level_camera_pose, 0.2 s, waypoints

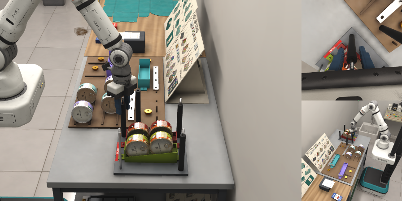R -97 905 1361, 0 100 0, 64 0 76, 34. Base. Camera 1044, 0 54 84, 100 -1 0
R476726590500600500564500576034 B500500500

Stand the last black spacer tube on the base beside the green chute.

R476716590
